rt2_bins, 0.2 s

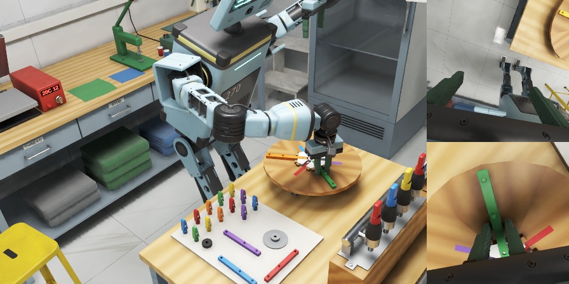R 536 -152 93, -1 0 -100, -60 -80 0, 24. L 276 257 399, 0 0 -100, 0 -100 0, 110. Base. Camera 1028 -1241 1023, -55 62 -56, 78 61 -8

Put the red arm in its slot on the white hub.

0 128 128 136 128 128 128 200 128 128 128 128 128 128 0 128 128 128
